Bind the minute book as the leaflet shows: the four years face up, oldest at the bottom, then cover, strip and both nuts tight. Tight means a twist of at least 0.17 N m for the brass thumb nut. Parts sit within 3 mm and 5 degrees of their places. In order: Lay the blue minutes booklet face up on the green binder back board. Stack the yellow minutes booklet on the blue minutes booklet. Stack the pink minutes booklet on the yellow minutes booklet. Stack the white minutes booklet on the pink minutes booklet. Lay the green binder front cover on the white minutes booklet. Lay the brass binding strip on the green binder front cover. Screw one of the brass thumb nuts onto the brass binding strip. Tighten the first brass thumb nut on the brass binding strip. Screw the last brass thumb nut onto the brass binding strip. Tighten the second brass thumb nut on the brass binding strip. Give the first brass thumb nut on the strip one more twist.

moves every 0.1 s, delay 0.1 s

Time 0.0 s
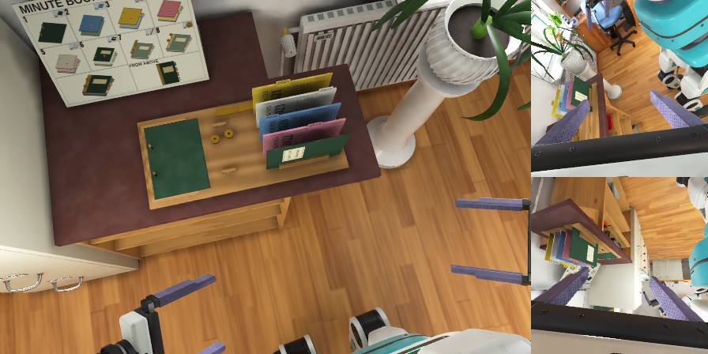C574 R600712279413546516477490403128e677733217 L481707242570561537511542410128e442698149

hold
B505500506
B518500520
B534501538
R498501503 L498501502 B546502552
B551503558
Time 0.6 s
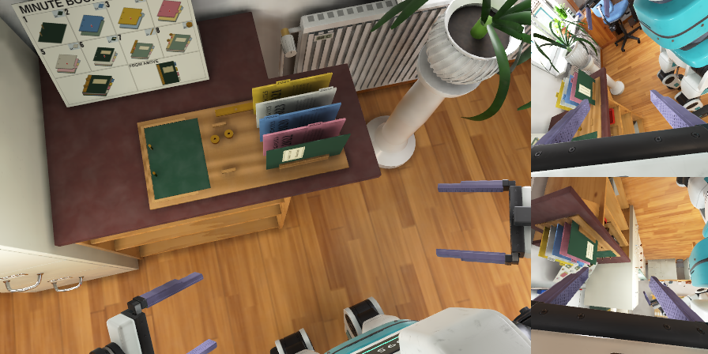C574 R586712293412546507487490401128e668733239 L472707244566561544521542411128e442698148

R499500500 B549503555
B540502545
B525501529
B510500509
R503499498 L502499499 B504500489
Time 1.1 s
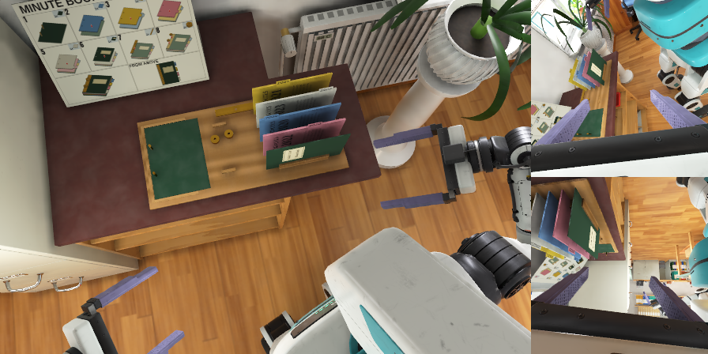C574 R564713312412547494502490401128e654733269 L457707247559561553533541415128e441698147

B509500471
L500501502 B517499455
R499501502 B523499443
B527498436
B528498434
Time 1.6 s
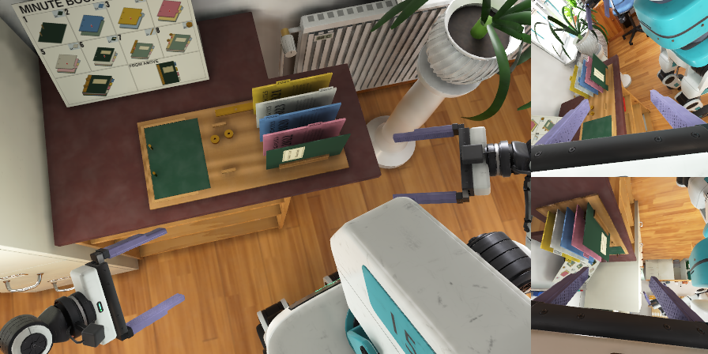C574 R574713316412546508486490401128e656733262 L459707268566561543520542411128e430698167

L500500501 B527499437
B523499444
B518499456
B511499471
hold
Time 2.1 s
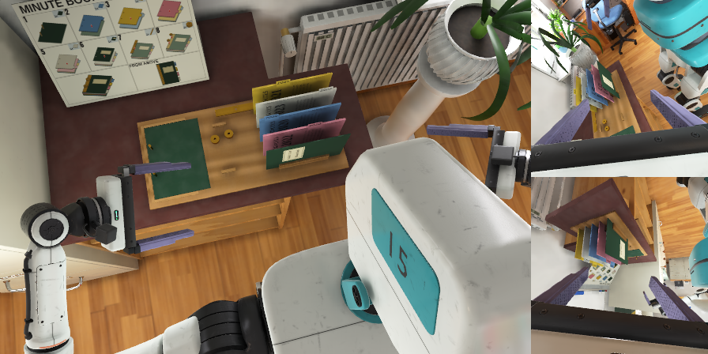C574 R589713321415546526466490406128e657733251 L466707298574561528501541409128e416697208

R499499499 L499500498
hold
hold
hold
hold
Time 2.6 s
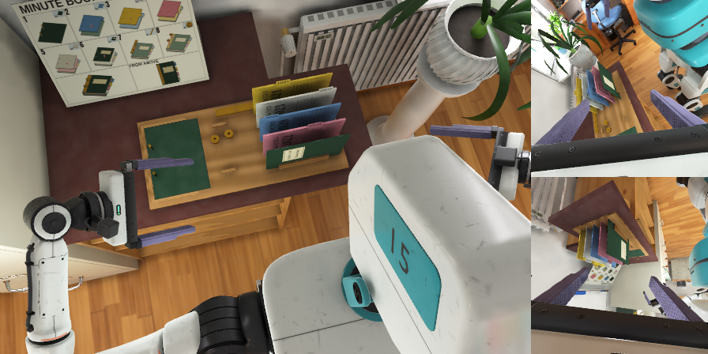C574 R589712321415546526466490407128e657733250 L466707299574561528500542409128e416698211

hold
R494494502496499503496 L495506503502500504500
R487486504491497506487 L489513507505499509494
R477477507484496510500 L482523512508499516500
R469469511477496513476 L474531515510499522488
R463465514472498516500 L467537518512500527500
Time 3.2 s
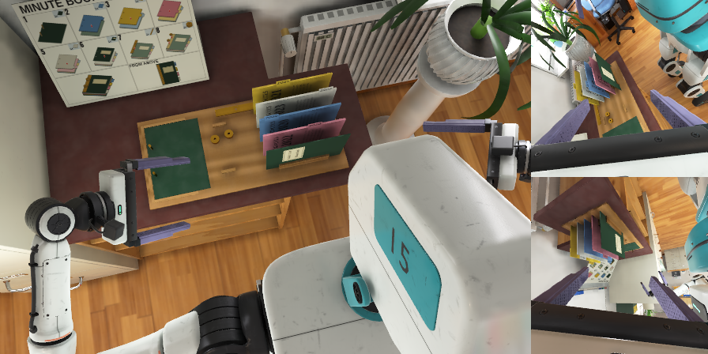C574 R584707322411542517470474408128e663728258 L462713302565568533495547412128e416698211

R460464516469501518466 L463540519513501530482
R460466518468504519500 L461538517514501531500
R461470519469506519460 L460536516513502532494e508508486
R463476520469508519477 L460534513512503532500
R464481522468510519485 L461530511512505532494
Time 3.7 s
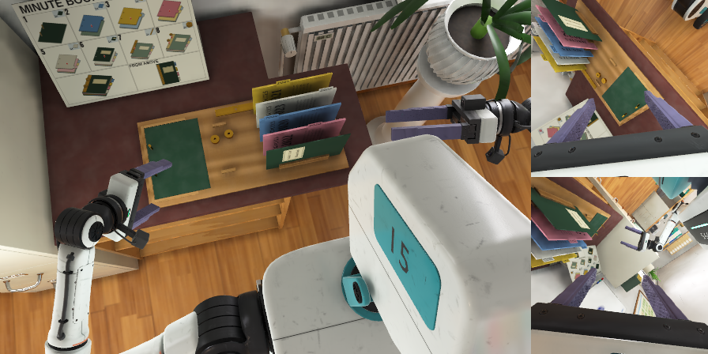C574 R562689331401517501486422439088e671713279 L442733311523583550464555425104e419703207

R465485523468510519500 L463526508512506532500
R466490523468510518488 L464523504511506532493
R466497523468509516500 L467519501509506533500e520512475
R466503523468508514487 L470515497508507533494e522509474
R467510523468506509500 L474510493508508532500
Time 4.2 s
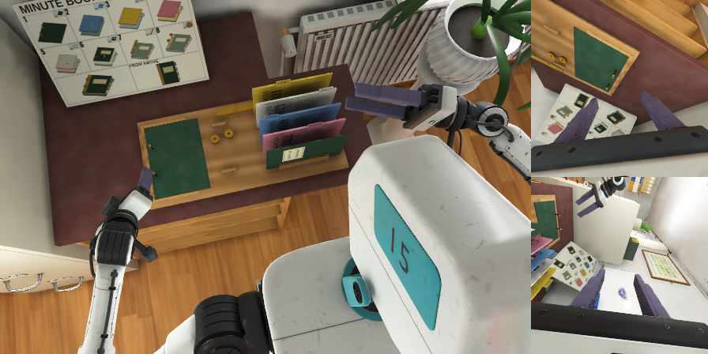C574 R543683343402491516509400496061e668712291 L422747314481573566427535441091e428709196

R470515521470503505488e492477535 L478506490506508532494
R476518517474501501500e493472532 L484503488504508530500
R480521514477500497500e495466529 L489500487503507528500
R485523513479499493492e496460526 L491499485502507526494
R489525511479498490500e493461523 L493497484500507526500
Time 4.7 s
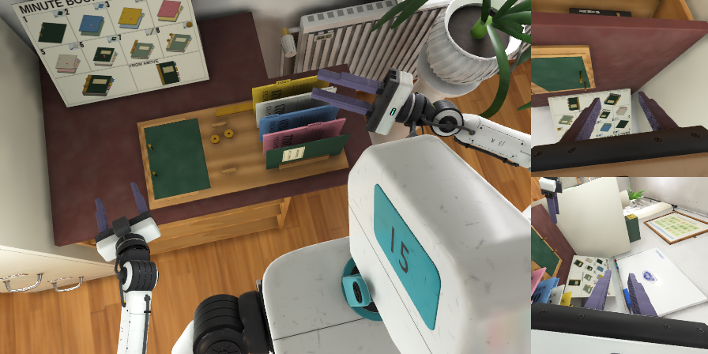C574 R528691353403496526516413546036e663701308 L411750309457548576411492455079e444715182

R493528511478497487500e492468519 L496497483499506527494
R497532510476497483500 L498495481497507529500
R502534509475498478500 L500495479495508531495
R509533508475499473500 L502496479493508532500
R515532506476500471497 L504497479492508531494
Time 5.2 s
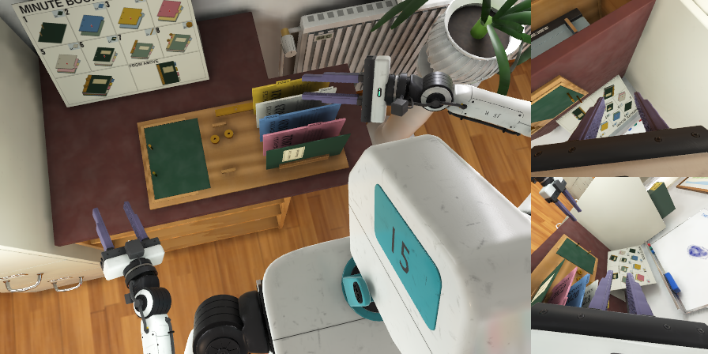C574 R525707359407532516492438578028e657684319 L410748299448526582423444469062e466718173

R521529504478502469500 L506498480490509530500
R525527503480503469500 L507501481488509530494
R527523502483505470500 L509504482486509529500
R526520501486505473500 L511506483485510529495
R520514500490504480500 L511509484484511528500
